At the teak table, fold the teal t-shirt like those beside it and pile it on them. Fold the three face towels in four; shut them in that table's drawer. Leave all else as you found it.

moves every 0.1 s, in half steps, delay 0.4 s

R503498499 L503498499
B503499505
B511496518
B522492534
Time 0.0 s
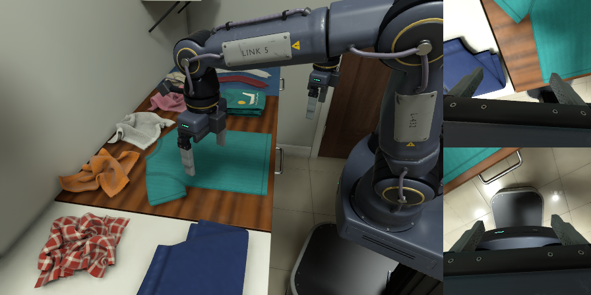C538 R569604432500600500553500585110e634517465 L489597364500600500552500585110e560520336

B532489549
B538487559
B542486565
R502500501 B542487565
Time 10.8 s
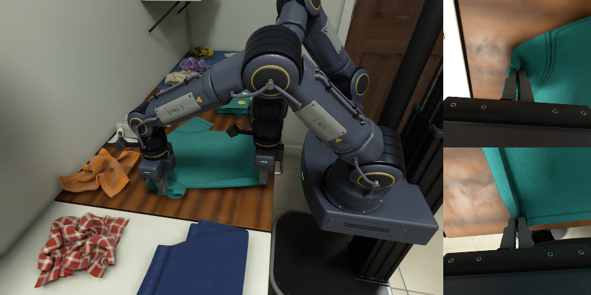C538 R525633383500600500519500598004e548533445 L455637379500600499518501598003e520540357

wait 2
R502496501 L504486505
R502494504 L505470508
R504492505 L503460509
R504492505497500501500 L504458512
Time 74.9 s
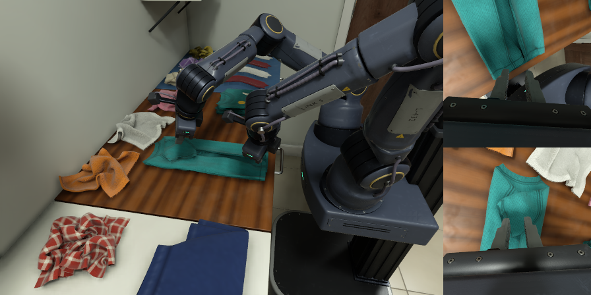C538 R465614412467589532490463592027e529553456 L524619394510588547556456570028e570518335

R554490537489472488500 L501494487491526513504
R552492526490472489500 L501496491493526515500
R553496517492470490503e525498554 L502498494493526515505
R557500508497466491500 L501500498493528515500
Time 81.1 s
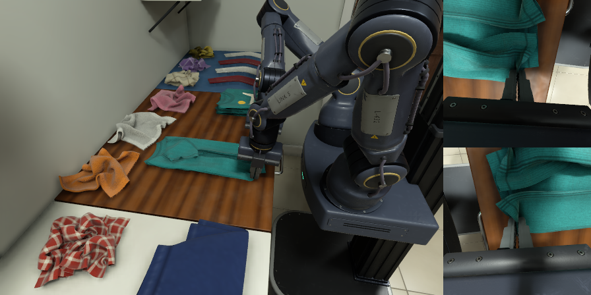C538 R525635421487599489402489519004e541549499 L519636391492599514598510483002e554522338

R461448508499500494500 L461448508500500496500
R460454507 L459454509499500494500
R460464507499500497500 L460464507
R464472508499500497500 L464472508499500497500
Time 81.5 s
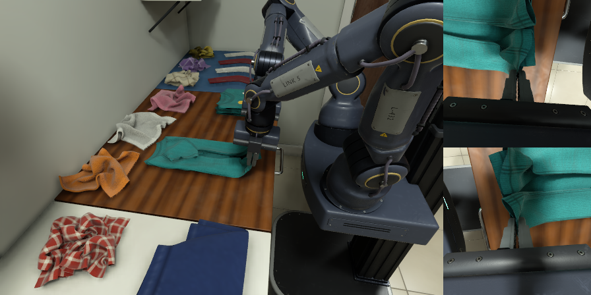C538 R521623421488599490402490519004e545546501 L516623392493599514598510482002e562519336

R480484506 L478484505499500497500
hold
R502500501500500500500
R503500499
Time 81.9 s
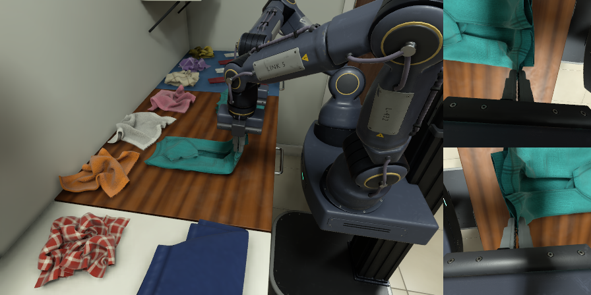C538 R512613423491599489402494519004e546546502 L507613394496599513598506482002e559520337

hold
hold
R486484503 L489486502
R471472505499500497500 L472472506499500497500
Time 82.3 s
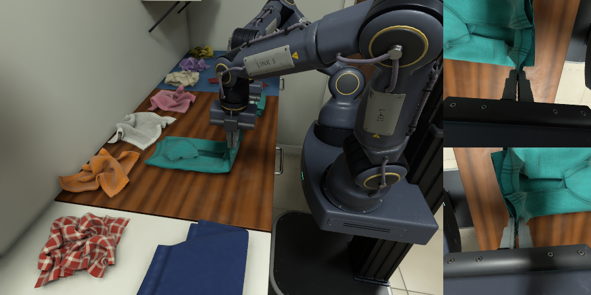C538 R509611424492599489402495519004e545546502 L504611394498599513598505482002e557521337

R462468507e484510492 L461468508
R456470510499500497500 L456470510499500497500
R450476511499500497500 L451476509499500497500e452520505
R446484510499500497500 L446482510499502497500e445524508
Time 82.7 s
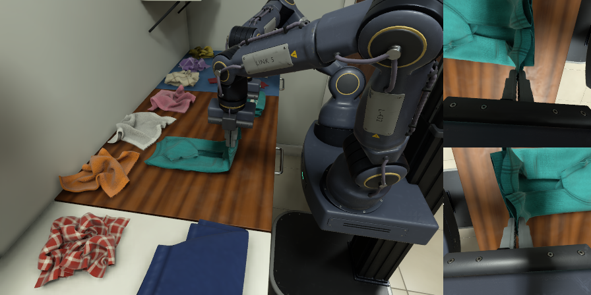C538 R507608424493599488402495519004e545546501 L502609395498599513598505482002e556521337

R440488511499500497500 L438488512499500497500
R434492514 L434492514499500497500
R431496515501500498500 L432498513
R429500514501500498500 L430502512498500499500
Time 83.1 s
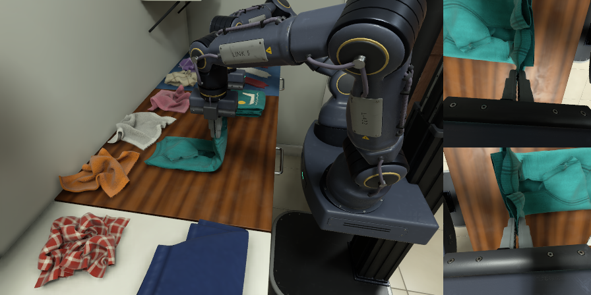C538 R496603426496599488402498519004e542548499 L491603397501599513598502482002e548523338

R432512513499500497500e466536468 L432512513499500497500
R432524513e464542467 L431522515499500497500
R436532514499500497500 L436532514499500497500
R438536512 L439536513499500497500
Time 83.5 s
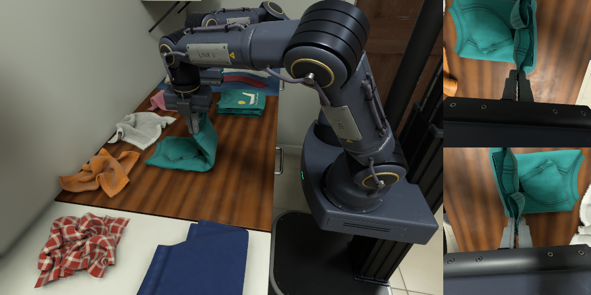C538 R481602429498599488402501519004e536552494 L476602400503599512598499481002e535529342

R442540513499500497500 L443540511499500497500
R447542511499500497500 L446542510499500497500
R453542510499500497500 L451542509499500497500
R457544508 L459544509499500497500
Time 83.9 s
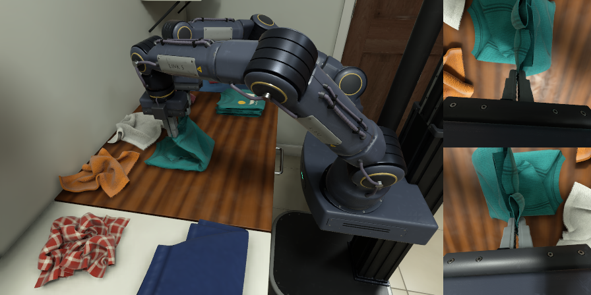C538 R466607432501599487402504519004e529560486 L461608402506599512598496481002e522539349

R462544507499500497500 L463544509499500497500
R468540506 L469542508
R472540506501500498500 L473540504498500499500
R480534506 L479534503498500499500
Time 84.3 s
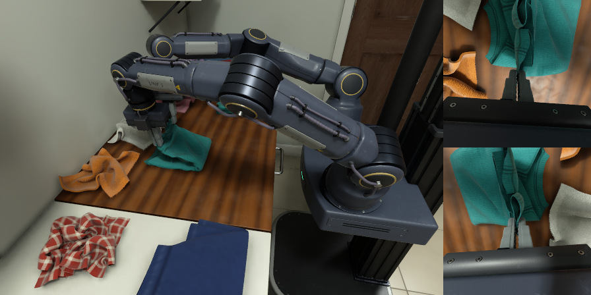C538 R454617434504599486402506518004e523569477 L449617405509599511598493481002e512550357

R492520505 L489520502
R501506503500500500500
hold
hold
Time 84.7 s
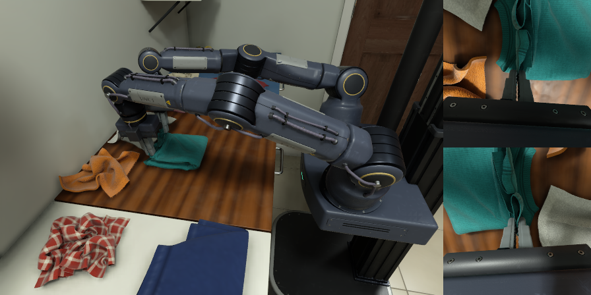C538 R446627435506599486402509518004e519577464 L441627406511599511598491481002e506561363

hold
hold
hold
R511506502 L506506499
